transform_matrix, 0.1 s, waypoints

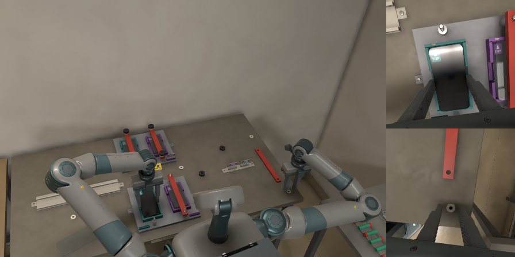R 301 -543 31, -1 1 -100, -13 -99 0, 38. L 465 110 50, 0 0 -100, -8 -100 0, 71. Base. Camera -544 415 1379, 68 -34 -65, -41 -91 5
right matrix: 0.991 -0.132 -0.010 0.301 -0.132 -0.991 0.006 -0.543 -0.010 -0.005 -1.000 0.031; gripper: 0.038
left matrix: 0.997 -0.082 -0.001 0.465 -0.082 -0.997 -0.003 0.110 -0.001 0.003 -1.000 0.050; gripper: 0.071
base: 0.000 0.000 0.000

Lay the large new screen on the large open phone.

right matrix: 0.991 -0.132 -0.009 0.301 -0.132 -0.991 0.006 -0.543 -0.010 -0.005 -1.000 0.026
left matrix: 0.996 -0.093 0.004 0.466 -0.093 -0.996 -0.003 0.110 0.005 0.003 -1.000 0.046; gripper: 0.066
base: 0.000 0.001 0.000
